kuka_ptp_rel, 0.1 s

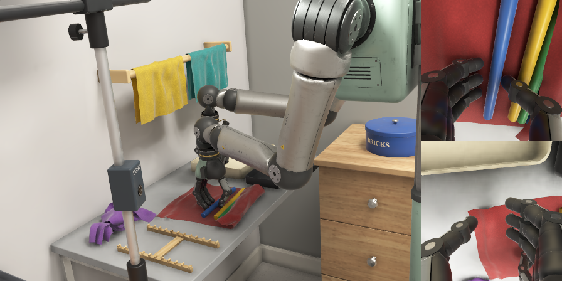R joints 27 -7 -6 75 -21 -99 -151, 613 -106 836, 6 1 -100, -100 0 -6, 36, tips 0 -28 145, 23 26 147, 0 26 147, -23 26 147. L joints 14 -6 -24 83 3 -98 29, 513 42 778, 0 0 -100, -99 -12 0, 23, tips 0 21 145, 23 -19 146, 0 -19 146, -23 -19 146. Torso joints 802. Base. Camera -245 1092 1393, 55 -78 -31, -83 -55 -9

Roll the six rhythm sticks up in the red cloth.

R: GRIP(36.0)
L: GRIP(14.4)
